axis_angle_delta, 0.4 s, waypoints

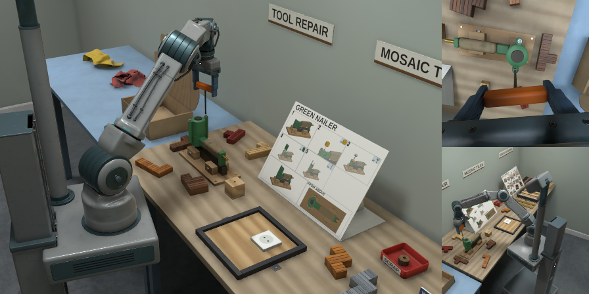R 464 444 269, -1 0 -100, -46 89 0, 83. Base. Camera -5 -1241 980, 26 84 -48, 95 -30 0

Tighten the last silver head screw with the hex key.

position: 0.1 0.0 -0.9; rotation: -0.06 0.05 1.00 2.1; gripper: 7.3
